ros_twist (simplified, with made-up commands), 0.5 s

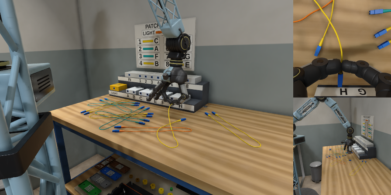R 417 -551 74, -1 10 -99, 76 65 6, 0, tips 0 -12 158, 30 114 166, 0 8 161, -30 110 168. Base. Camera -366 -271 347, 94 -19 -28, -21 -98 -4

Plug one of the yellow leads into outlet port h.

twist: {linear: {x: 0.068, y: -0.044, z: -0.022}, angular: {x: 0.03, y: 0.02, z: -0.03}}
gripper: {position: 0.000}
thumb: {thumb_x: 0.000, thumb_y: 0.004, thumb_z: -0.002}
index: {index_x: 0.000, index_y: -0.008, index_z: 0.006}
middle: {middle_x: 0.000, middle_y: -0.007, middle_z: -0.005}
ring: {ring_x: 0.000, ring_y: -0.005, ring_z: 0.002}
cmd_vel: {linear: {x: 0.000, y: 0.000}, angular: {z: 0.000}}
